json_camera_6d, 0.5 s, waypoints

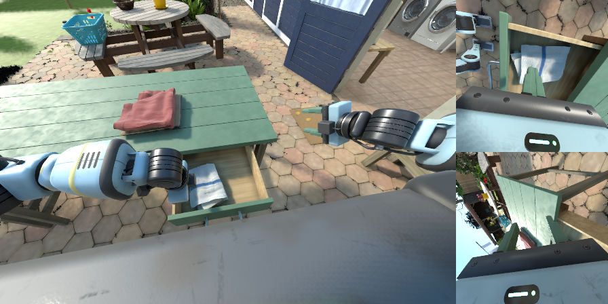R 265 -104 507, -34 -27 90, 24 90 36, 56. L -140 128 517, -2 45 90, -15 -89 44, 0. Base. Head -10 55. Camera 1338, 0 -57 -82
{"right": {"position": [0.265, -0.104, 0.507], "rotation": [0.908, -0.343, 0.240, 0.244, 0.900, 0.362], "gripper": 0.056}, "left": {"position": [-0.140, 0.128, 0.517], "rotation": [-0.989, 0.125, -0.083, -0.149, -0.887, 0.438], "gripper": 0.000}, "base": [0.000, 0.000, 0.000], "head": [-0.175, 0.959]}

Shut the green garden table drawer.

{"right": {"position": [0.266, -0.104, 0.507], "rotation": [0.908, -0.343, 0.240, 0.244, 0.900, 0.362], "gripper": 0.056}, "left": {"position": [-0.066, 0.183, 0.485], "rotation": [-0.999, -0.031, 0.022, 0.029, -0.994, -0.103], "gripper": 0.000}, "base": [0.000, 0.000, 0.000], "head": [-0.173, 0.959]}
